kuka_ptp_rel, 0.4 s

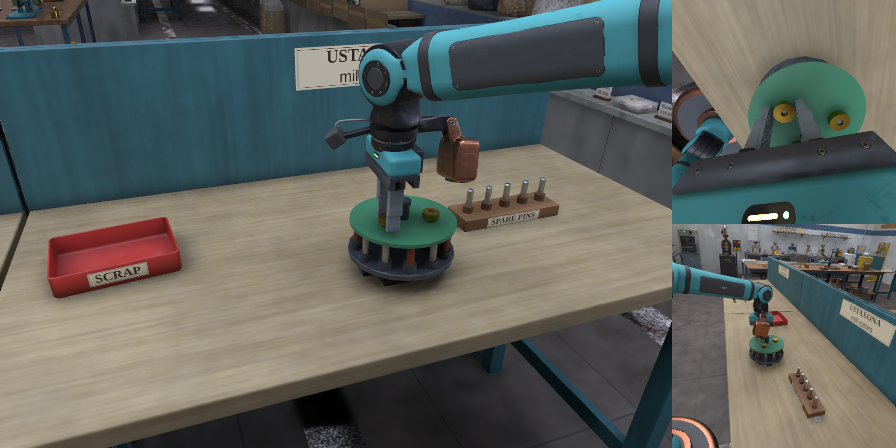R joints 8 -5 109 0 75 120, 598 -75 913, 0 0 -100, 79 -61 0, 33. Base. Camera 225 545 1294, 53 -70 -48, -79 -61 0

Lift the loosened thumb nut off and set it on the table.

PTP_REL {A1 0.19, A2 0.01, A3 0.00, A4 0.34, A5 0.03, A6 17.08}
GRIP(1.6)
